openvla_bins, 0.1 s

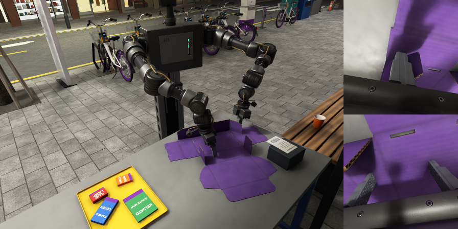R 204 178 1134, 28 80 53, -26 -47 85, 99. L 387 69 1260, -10 91 40, 24 41 -88, 0. Base. Camera 747, -7 -87 -50

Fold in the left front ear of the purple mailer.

128 128 128 128 128 128 232 120 131 123 131 127 131 1 128 128 128
